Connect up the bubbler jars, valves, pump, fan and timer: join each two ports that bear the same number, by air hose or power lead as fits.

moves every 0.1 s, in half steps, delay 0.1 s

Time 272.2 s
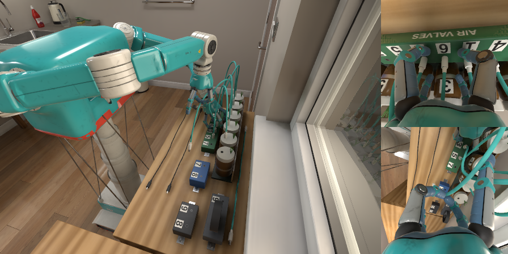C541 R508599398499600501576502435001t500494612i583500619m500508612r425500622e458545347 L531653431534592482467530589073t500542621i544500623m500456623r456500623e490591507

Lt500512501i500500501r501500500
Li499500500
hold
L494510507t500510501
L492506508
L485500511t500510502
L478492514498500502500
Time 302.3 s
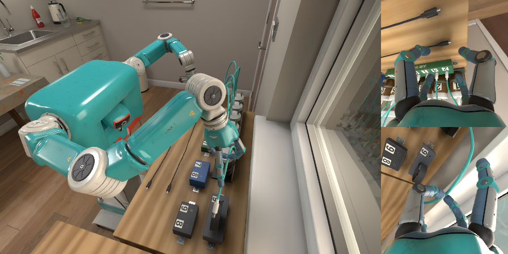C541 R523595330535593490587464466001t500492610i575500622m500507612r415500618e448582308 L510643478529594482481524595072t500543623i543500623m500457623r457500623e462591552

R474422470497494497500e472446486
R476420472495494497500e473442492
R475422474495494497500e476446497
R479432475497494497500e478458497
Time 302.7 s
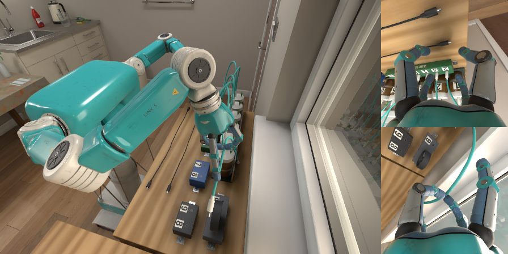C541 R518579324537592489588461471001t500492610i575500622m500507612r415500618e443570306 L510643478529594482481524595072t500543623i543500623m500457623r457500623e462591552

R484450480498496498500e484470498
R488466489498498498500e488478499
hold
R498492500
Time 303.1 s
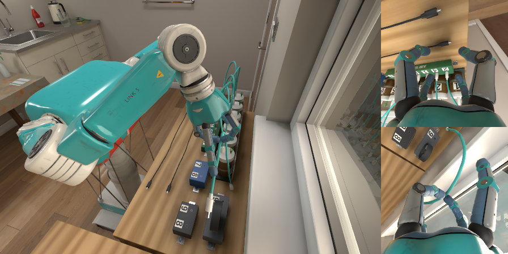C541 R516572321539592488588460473001t500492610i575500622m500507612r415500618e440565306 L510643478529594482481524595072t500543623i543500623m500457623r457500623e462592552

hold
hold
hold
hold
